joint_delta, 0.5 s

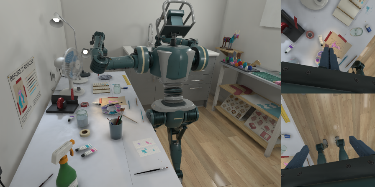R joints 98 20 -85 86 -83 98 -113, 478 -52 266, 0 0 -100, 0 -100 0, 110. L joints 85 126 -57 129 105 -97 25, 211 490 320, 24 8 -97, 34 -94 0, 1. Torso joints 349. Base. Camera -1113 500 685, 88 -22 -42, -23 -97 3

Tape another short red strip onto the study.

R500501500501500500500500 L500500501501500499501499 B500460500
